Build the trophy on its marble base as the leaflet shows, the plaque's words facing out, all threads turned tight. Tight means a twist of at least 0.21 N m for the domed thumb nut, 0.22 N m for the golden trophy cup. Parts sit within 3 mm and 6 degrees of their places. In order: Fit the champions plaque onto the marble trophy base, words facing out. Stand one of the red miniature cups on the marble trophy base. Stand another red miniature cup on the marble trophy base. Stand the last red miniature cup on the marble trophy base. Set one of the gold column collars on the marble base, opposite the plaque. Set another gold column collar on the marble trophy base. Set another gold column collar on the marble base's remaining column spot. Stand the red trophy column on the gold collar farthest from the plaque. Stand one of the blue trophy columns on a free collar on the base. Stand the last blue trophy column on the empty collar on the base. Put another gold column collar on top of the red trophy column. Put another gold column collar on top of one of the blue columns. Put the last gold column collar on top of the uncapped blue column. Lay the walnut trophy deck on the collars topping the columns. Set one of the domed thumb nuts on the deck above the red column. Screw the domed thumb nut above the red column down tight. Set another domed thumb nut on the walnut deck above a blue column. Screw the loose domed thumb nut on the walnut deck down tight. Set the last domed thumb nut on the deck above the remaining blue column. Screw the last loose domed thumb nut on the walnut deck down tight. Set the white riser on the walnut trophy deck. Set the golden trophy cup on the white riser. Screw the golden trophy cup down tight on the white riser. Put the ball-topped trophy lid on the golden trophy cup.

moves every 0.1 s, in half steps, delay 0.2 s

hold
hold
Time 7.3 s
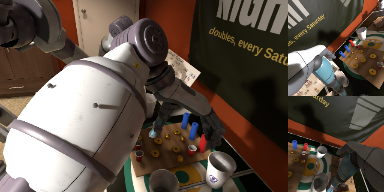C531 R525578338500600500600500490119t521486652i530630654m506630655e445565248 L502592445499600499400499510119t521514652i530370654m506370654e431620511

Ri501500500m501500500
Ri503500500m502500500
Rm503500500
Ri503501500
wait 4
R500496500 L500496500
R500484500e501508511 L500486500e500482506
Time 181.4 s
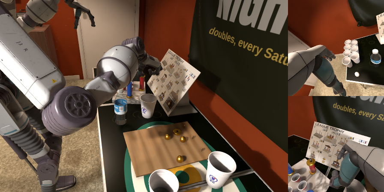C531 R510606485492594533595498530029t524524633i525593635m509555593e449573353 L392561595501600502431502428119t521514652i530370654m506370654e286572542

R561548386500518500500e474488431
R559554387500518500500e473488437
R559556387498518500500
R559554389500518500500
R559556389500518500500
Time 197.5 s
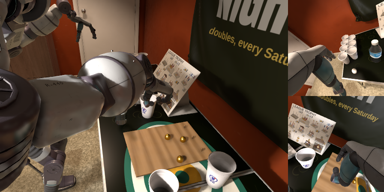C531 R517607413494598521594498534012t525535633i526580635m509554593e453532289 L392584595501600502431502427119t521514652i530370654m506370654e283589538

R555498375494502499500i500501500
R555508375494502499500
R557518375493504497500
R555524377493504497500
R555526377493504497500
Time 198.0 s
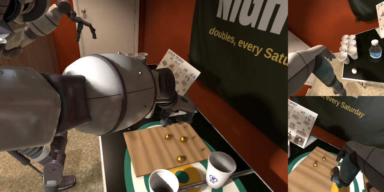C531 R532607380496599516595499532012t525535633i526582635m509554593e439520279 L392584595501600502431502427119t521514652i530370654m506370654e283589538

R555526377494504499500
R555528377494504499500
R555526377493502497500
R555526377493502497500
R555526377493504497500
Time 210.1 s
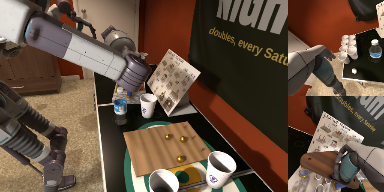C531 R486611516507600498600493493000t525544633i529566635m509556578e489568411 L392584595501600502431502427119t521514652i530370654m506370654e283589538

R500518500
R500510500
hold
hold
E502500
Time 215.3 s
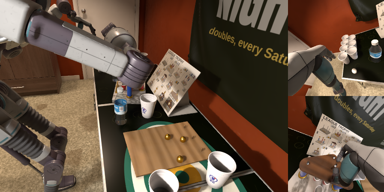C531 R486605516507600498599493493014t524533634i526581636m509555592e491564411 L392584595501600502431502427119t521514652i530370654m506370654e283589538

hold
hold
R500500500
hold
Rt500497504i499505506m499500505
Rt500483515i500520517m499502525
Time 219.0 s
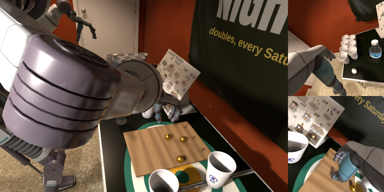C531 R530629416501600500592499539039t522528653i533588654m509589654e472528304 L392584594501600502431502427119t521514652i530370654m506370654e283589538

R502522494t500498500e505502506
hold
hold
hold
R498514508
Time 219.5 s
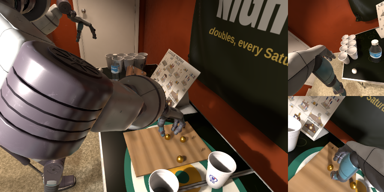C531 R532639409501600501591499541042t521527653i534589654m509589655e470530303 L392584595501600502431502427119t521514652i530370654m506370654e283589538

R496530513
R497540511
R498534506
R499522502
R500508500
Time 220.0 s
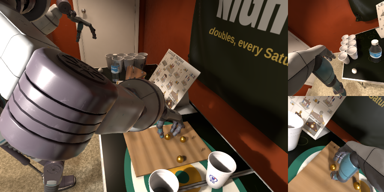C531 R532644411501600500591499541042t521527653i534589654m509589655e472533305 L392584595501600502431502427119t521514652i530370654m506370654e283589538

hold
Rt500502500i500499500m500498500
Rt500505500i500495500m500494500
Rt500509500i500492500m500491500
Rt500511500i500490500m500489500
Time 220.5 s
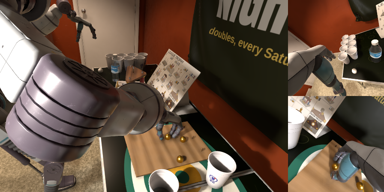C531 R532647411501600501591499541040t521527653i534589654m509588655e472535306 L392584595501600502431502427119t521514652i530370654m506370654e283589538

Rt500511500i500489500m500489500
Rt500508500i500495500m500494500
Rt500498500i500495500m500500499
Rt500506498i499498499m500496498
Rt501513496i499495498m499492496
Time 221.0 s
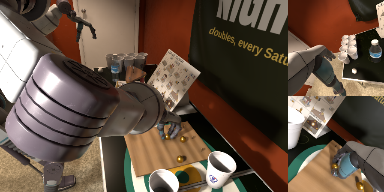C531 R532647411501600501591499541020t522537654i534577655m509578656e472535306 L392584595501600502431502427119t521514652i530370654m506370654e283589538

Rt502517495i499495498m499491497
Rt501513497i499496499m499493498
Ri499495499m500492498
Rm500492497
hold
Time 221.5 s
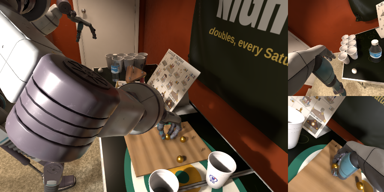C531 R532647411501600501591499541018t522538653i534577654m509577655e472535306 L392584595501600502431502427119t521514652i530370654m506370654e283589538

hold
R500486500
R499466502500498500500
R496440513500494500500e500468492
R488422532500490500500e506462495
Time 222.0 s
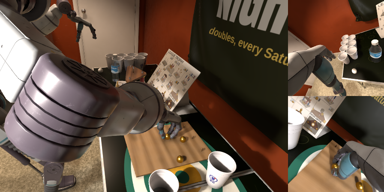C531 R532645411501600501591499541018t522538653i533576655m509577655e472535306 L392584595501600502431502427119t521514652i530370654m506370654e283589538

R482414559500482500500t501515496e518462510
R475418582500474500500t501516495i499494498m499491497e529468523
R473422598500470500500t501518494i499493497m499490496e539470537
R470426602499468502500e545470545
R469428603499466502500t501517495i499493498e548466550
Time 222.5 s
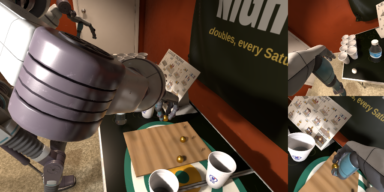C531 R527625425502600501584498555018t522538653i533576655m509577655e475526306 L392584595501600502431502427119t521514652i530370654m506370654e283589538

R468428605500466500500e548462554
R470428606500466500500e549462561
R468432605499466502500t501514496i499494498m500491496e549460567
R468442607501466502500t501516496i499493498m500490496e548464575
R467454611502468501500t501517495e548466583
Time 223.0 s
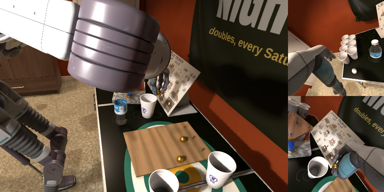C531 R519606452501600501563499577018t522538653i534576654m509577655e487518320 L392584595501600502431502427119t521514652i530370654m506370654e283589538

R465472617500468500500t500516495i499494498m499491496e548478596
R464482621500466500500t500512497i499496499m499493497e546484604
R463494623502466501500e542488611
R463496623502468501500t501513497m500492497e536490615
R465494625502468501500t501515496i499494498m500491497e531490620
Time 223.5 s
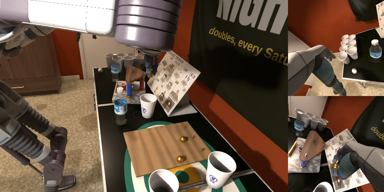C531 R510598482501600501537499593018t521538653i533576654m509577655e500510345 L392584595501600502431502427119t521514652i530370654m506370654e283589538

R464498621500468500500t501517495i499493498m500490496e525494620
R468504605500472500500e516500607
R475510582502478501500e509506582
R485514550502486501500t501517495
R491516522
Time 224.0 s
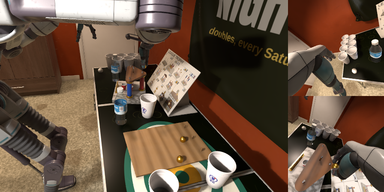C531 R501598513500600500510500600018t521538653i533576654m509577655e507508376 L392584595501600502431502427119t521514652i530370654m506370654e283589538

R498508506502498499500t500514496i499494498m499491496
Rt500512497i500496499m499492497
hold
hold
R498508499
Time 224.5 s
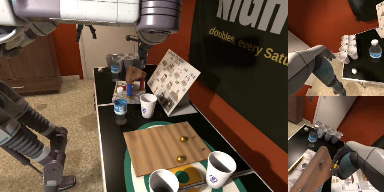C531 R499600518500600501505499600018t521538653i534576654m509577655e507510383 L392584594501600502431502427119t521514652i530370654m506370654e283589538

R498518499
R498522499
R500520500
R500516500
R500512500t500513496i499495498m500492497
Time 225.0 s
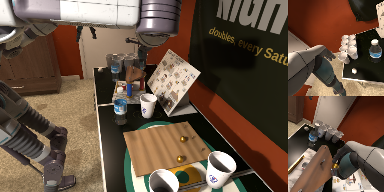C531 R499603518500600502505498600018t521538653i534576655m508577655e507512383 L392584595501600502431502427119t521514652i530370654m506370654e283589538

R501508502t500514496
R501506502
R501506502t501514496
R502506501
R502506501
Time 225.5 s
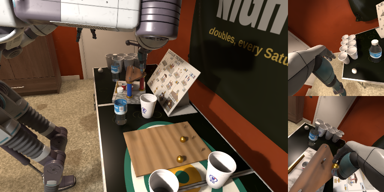C531 R499606518500600502505498600018t521538653i534576654m509577655e507514384 L392584595501600502431502427119t521514652i530370654m506370654e283589538

R500506500
R498508499
R498510499
Re499496502
hold
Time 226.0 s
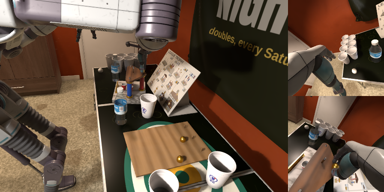C531 R499608518500600502505498600018t521538653i534576654m509577655e507515384 L392584595501600502431502427119t521514652i530370654m506370654e283589538

Rt501515496i499494498m500491496
Rt501517495m500490496
hold
Ri499493498
R498500499500514500500e498524491
R496500499499538502500e494570479
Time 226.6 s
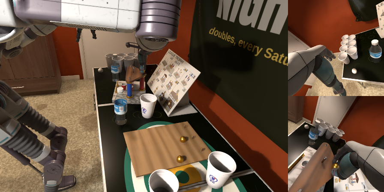C531 R499609518500600502505498600018t521538653i534576654m509577655e507515384 L392584595501600502431502427119t521514652i530370654m506370654e283589538

R496498499499556502500e489586480
R498498499500566500500
R498498501501578498500
R496498501501592498500e491558543
R498498501499602498500t504517495i498494498m499488495
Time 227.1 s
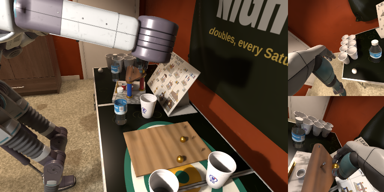C531 R499609518500600501545499589017t520539653i534575654m510578655e506529382 L392584595501600502431502427119t521514652i530370654m506370654e283589538

R497498503498608499500e484550593
R497498503498612499500e478548608
R497498503499612498500
R495498503496614499500e470532620
R495500503496614499500e479480625
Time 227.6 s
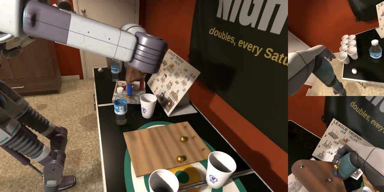C531 R499609518500600502599500516017t521539653i533576654m510578655e502544399 L392584595501600502431502427119t521514652i530370654m506370654e283589538

R497500503496610499500e487436621
R497498503496608499500e489412612
R497498503496582501500e490428583
R498498501498540501500
R498496501
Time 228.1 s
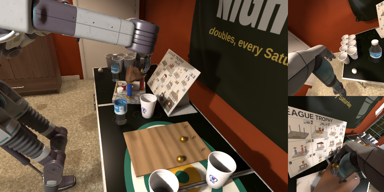C531 R499609519502600500568499427017t522539653i534577654m510578655e497538427 L392584595501600502431502427119t521514652i530370654m506370654e283589538

hold
Rt500515496m499489496
R498498501498502499500t500507498i499496499m499495498e498492506
R498498499500506500500t500499500i500501500m500499500e500490506
R498498499500504500500m500501500
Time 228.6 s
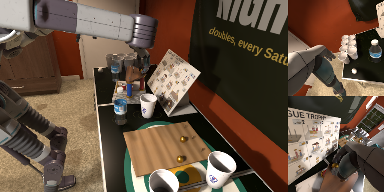C531 R499609519501600499561499421018t523539653i534577654m509578655e496534432 L392584595501600502431502427119t521514652i530370654m506370654e283589538

R498500499500496500500i500501500
R498500499500466500500t500499500i500501500m500501500
R500500500500424500500i500501500m500501500e525452457
R501498498500394500500t500494500i500505500m500506500
R499498496500386500500t499494500i500506500m500507499e535430419
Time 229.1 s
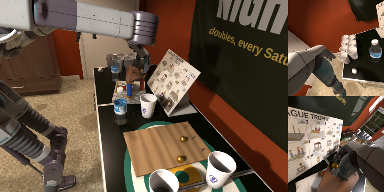C531 R499609519501600499572498430022t523537653i534580655m509580655e497531431 L392584595501600502431502427119t521514652i530370654m506370654e283589538

R499498496500384500500i500504500e532434407
R499498498501384502500m500501499e529440398
R499500496501384502500e522450392
R501500496501384502500m500498500e517454394
R503498497503388503500e510452405
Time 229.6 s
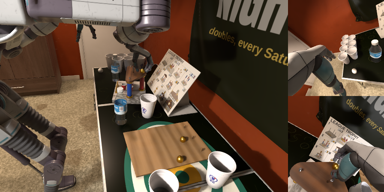C531 R499609519502600499596499526034t522531653i534585655m509586654e505514412 L392584595501600502431502427119t521514652i530370654m506370654e283589538

R501500496503394503500e504448432
R504494499503410503500
R502500499503442503500
R504498501503468503500e498464501
R502500501501478502500
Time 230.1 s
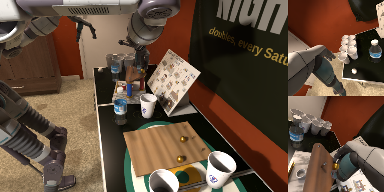C531 R499609518502600500538499593033t522531653i534585655m509585654e507500394 L392584594501600502431502427119t521514652i530370654m506370654e283589538

R504498501501478502500
R502498501499478502500
R502500501500478500500
R500502500500478500500
R498502499500478500500e477428556
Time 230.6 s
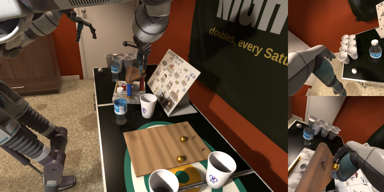C531 R499608518500600501517499599033t522531653i534585655m509585654e506490397 L392584594501600502431502427119t521514652i530370654m506370654e283589538

R500500506502480501500e458398598
R503498503500480500500e437384627
R499502496
hold
R501500496499500502500
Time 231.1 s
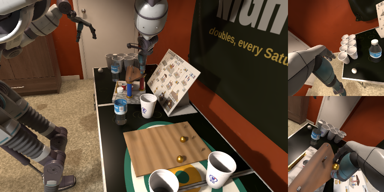C531 R499609518500600502498498600033t522531653i534585655m509585654e497471416 L392584595501600502431502427119t521514652i530370654m506370654e283589538

R503500497
hold
Rt499501500i500498500m500498500
R501500502500496500500t499504500i500494500m500495500e499500504
R506502500500494500500t500508500i500491500m500492500e499500502
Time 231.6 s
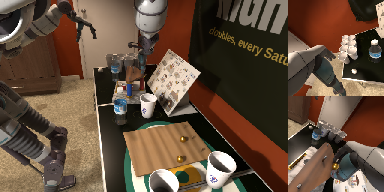C531 R499608518499600502497498600033t522531653i534585655m509585654e494466421 L392584594501600502431502427119t521514652i530370654m506370654e283589538

R507502498498498499500t500510500i500494500m500495500e504504495
R501502498500508500500t500504500i500494500m500495500e513516479
R499500502500534500500t500499500i499497499m500499500e535546433
R494506500500558500500t501505498i499495498m499497499e555598393
R499500498500570500500t503514496i499494498m499495498
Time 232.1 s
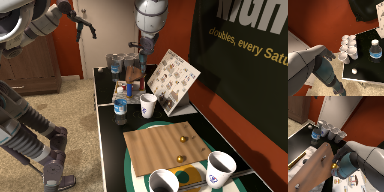C531 R500608518500600502500498600020t521537654i534578655m509577655e495467419 L392584595501600502431502428119t521514652i530370654m506370654e283589538

R502500499501580498500t503519495i499493498m499492497e537610425
R502498501501588498500t503517495m500491496e519588479
R501498502501596498500i498491497m500491496e507564519
R501498504501604498500e498550556
R501498504499610498500t501516495m500493497e489542584
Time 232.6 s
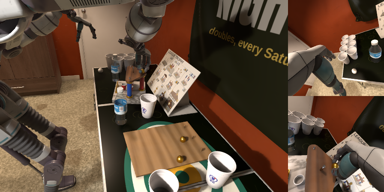C531 R499609518500600501565499576017t522539653i534576654m509576654e505492401 L392584594501600502431502427119t521514652i530370654m506370654e283589538

R501498504499614498500i498493498e483542597
R501498504498616499500e478546600
R501498504498616499500
R503498505496612499500e472556588
R503498505496606499500e472576567
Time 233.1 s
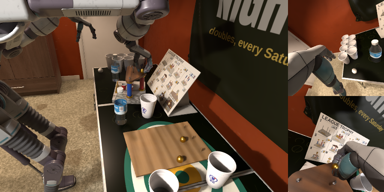C531 R500609518501600501599500485017t520537653i533574654m509575654e503505420 L392584595501600502431502427119t521514652i530370654m506370654e283589538

R503498505498596499500t504514496i499495498m500495498e475588547
R501498502498564499500t502505499i500498500m500497499e482570526
R501498502498530499500t501499500i500501500m500499500
R501498502500506500500t501499500m500500499e496522501
R501500502500490500500t501499500i500501500m500500499e501518490
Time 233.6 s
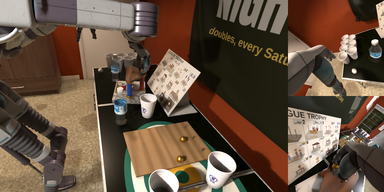C531 R500609518501600499560498420018t518537653i534574654m509576654e497524434 L392584595501600502431502427119t521514652i530370654m506370654e283589538

R501502502500452500500t501499500i500501500m500501499e512488472
R499500502500412500500t501498500i500503500m500502500
R498498499500390500500t501494500i500508500m500507500e533434433
R497500497500384500500t501494500i500508500m500507500
R499500496499384502500t502496500m500505500e531438405
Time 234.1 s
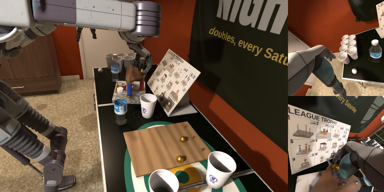C531 R500609519502600499587498451023t519534653i533577654m509579654e499523429 L392584595501600502431502427119t521514652i530370654m506370654e283589538

R499500496501384502500t501500500e525442397
R499500498501384502500t501502500e520448393
R499500498501384502500e515456396
R499500496503388503500e509454415
R501500496503396503500
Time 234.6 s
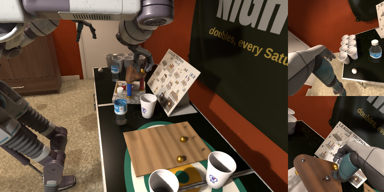C531 R500609518502600499586499551033t521530653i534584654m509585654e506508407 L392584595501600502431502427119t521514652i530370654m506370654e283589538

R501498498503416503500e497436476
R504496501503444503500
R501498502501462502500
R500502500501468504500
R500498500501468502500
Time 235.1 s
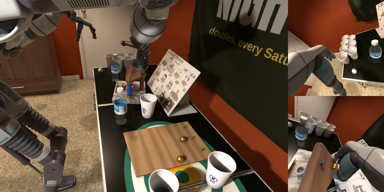C531 R500609518501600501529499596033t521531653i534584654m509585654e506493396 L392584595501600502431502427119t521514652i530370654m506370654e283589538

R502498501499468502500
R501500504500470500500
R505496504500476500500e440398618
Re458440577
R501500496498496501500
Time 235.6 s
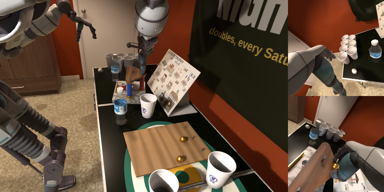C531 R500609518500600502501498600033t521531653i534584654m509585654e499474412 L392584594501600502431502427119t521514652i530370654m506370654e283589538

hold
hold
R496500499500496500500t500502500i500498500m500498500e501500498
R490500499500494500500t500505500i500494500m500494500e504504493
R492500500500498500500t500509500i500491500m500491500e506504487
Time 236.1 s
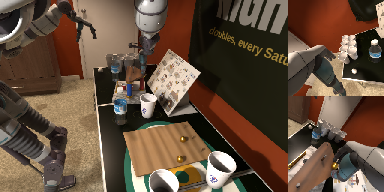C531 R500609518500600501497499600033t521531653i534584654m509585654e494466422 L392584594501600502431502428119t521514652i530370654m506370654e283589538

R498498499500508500500t500504500i500497500m500497500
R498506499500532500500i500501500m500501500e540556429
R498502499500552500500t501506498i499500499m500498498e558602382
R501500498500564500500t502513496i499496498m500495497e555626387
R503496497500572500500e536616423
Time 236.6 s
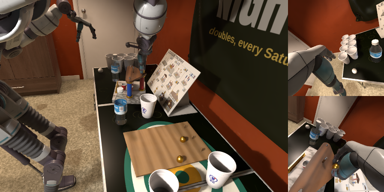C531 R498609518500600501510499600023t521537653i534579654m509581654e498471415 L392584595501600502431502427119t521514652i530370654m506370654e283589538

R499498502501584498500t501513496i499493498m499491497e521596466
R499496502501592498500t500511497e508572509
R499498502501602498500e501558546
R501498502501610498500m500492498e492548577
R502498501499616498500t500512497e484546595
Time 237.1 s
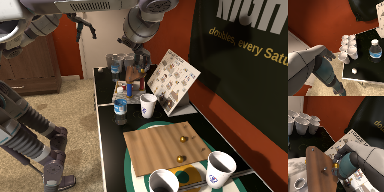C531 R499609518500600501573500568018t523540652i533578654m508579653e506497401 L392584595501600502431502427119t521514652i530370654m506370654e283589538

R500498500499618498500e478548602
R500500500496616499500t499514496i499493498e474554599
R500500500496614499500
R501498498496614499500e470564579
R499498498496608499500t499510497i499495499m500495498
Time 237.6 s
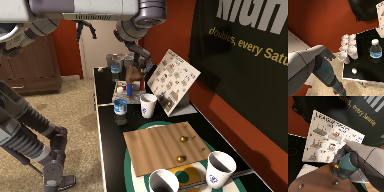C531 R499609519500600501596500471017t523540652i533577654m509578654e502510422 L392584595501600502431502427119t521514652i530370654m506370654e283589538

R499498498496572499500t499504499i500498499m500498499
R499498498498532499500t500499500i500501500m500501500e492532514
R497498495500504500500
R497500495500486500500i499501500m500501500
R500498500501446498500t500499500i499501500m500502500
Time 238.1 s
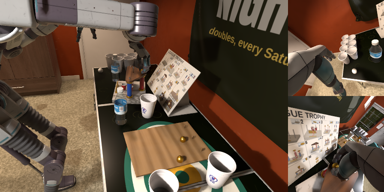C531 R499609519501600499558499419020t523538653i534578654m509579654e497524435 L392584595501600502431502428119t521514652i530370654m506370654e283589538

R500500500501408498500t500498500i500502500m500504500e523444452
R499500498500386500500t499496500i500503500m500504500
R499498496500382500500t500497500
R497502495500382500500t500498500i500501500
R499498498502382501500t499498500i500501500m500501500e527446397
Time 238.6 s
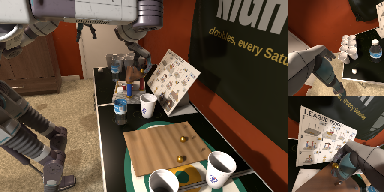C531 R499609518501600499596498471027t523535653i533582654m509583654e500516426 L392584595501600502431502427119t521514652i530370654m506370654e283589538

R499498498502388501500i500502500e519436408
R499496498502396501500t499498500e513442414
R499496498501400502500e507452421
R499498496501400502500e501448440
R499498496503406503500t499499500e495436474
